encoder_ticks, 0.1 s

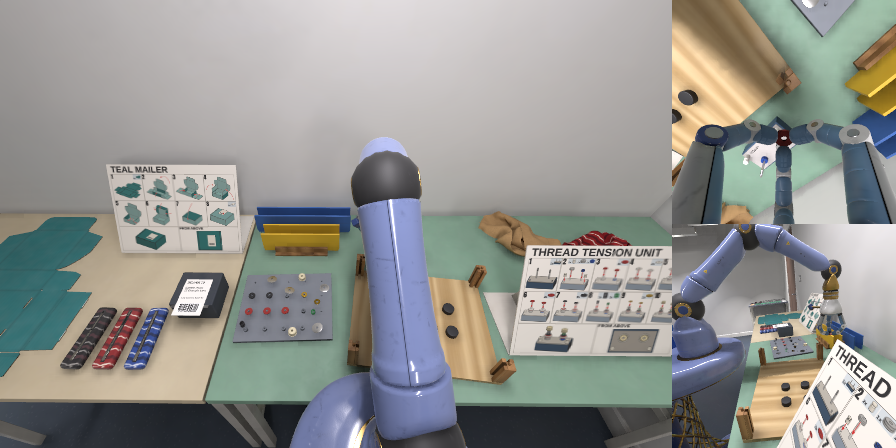R joints 7 43 -19 83 15 58 -24, 564 -177 145, -2 0 -100, 100 -9 -2, 16, tips 0 -16 132, 14 7 132, -13 7 132. Torso joints 580. Base. Camera 18 126 788, 69 -22 -69, -31 -95 0
2125,2535,1831,2991,2215,2704,1774,16,0,-16,132,14,7,132,-13,7,132,580,0,0,2048

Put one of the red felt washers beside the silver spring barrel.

2182,2606,1817,2865,2236,2757,1727,1,0,-13,131,10,5,130,-9,5,130,580,0,0,2048
